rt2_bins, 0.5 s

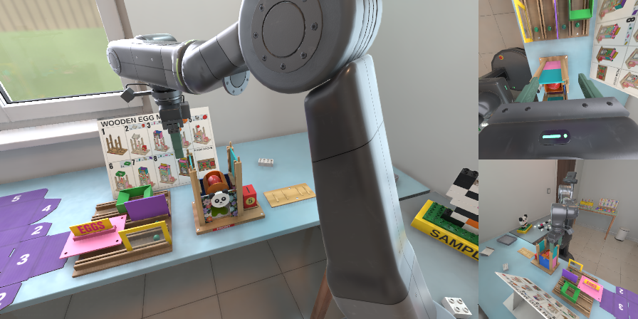R 563 261 1023, 0 1 -100, 100 -1 0, 80. Base. Camera 21 242 1303, 81 -22 -54, -29 -96 -3

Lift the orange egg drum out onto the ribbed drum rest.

0 110 67 114 127 128 128 69 128 128 128
